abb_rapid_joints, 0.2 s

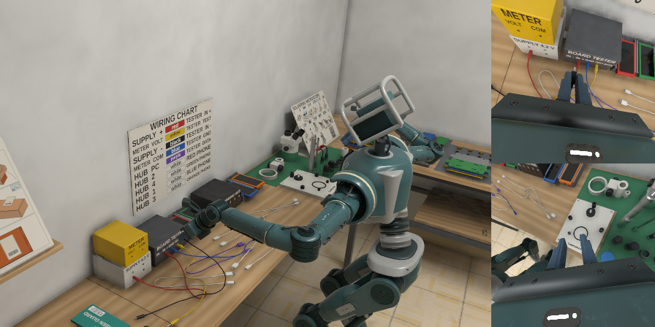R joints 115 120 -82 130 -64 82 -20, 292 -390 259, 54 39 -74, 59 -81 -1, 26. L joints 103 93 -103 97 -94 47 5, 500 536 160, 69 -1 -73, -1 -100 0, 9. Torso joints 297. Base. Camera -373 1606 1087, 46 -78 -43, -85 -53 4
T_ROB_R: MoveAbsJ [115.5,119.5,-82.1,130.1,-63.8,81.9,-19.9], vmax, fine, tool0;
T_ROB_R: g_MoveTo 26.0;
T_ROB_L: MoveAbsJ [103.0,92.6,-102.6,96.8,-93.8,47.1,4.5], vmax, fine, tool0;
T_ROB_L: g_MoveTo 9.3;
Set_torso [296.9];
Set_base [0.0,0.0,0.0];

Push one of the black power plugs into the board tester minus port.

T_ROB_L: MoveAbsJ [97.9,87.8,-105.7,91.2,-92.8,39.6,3.9], vmax, fine, tool0;
T_ROB_L: g_MoveTo 0.0;
Set_base [0.1,0.0,0.0];
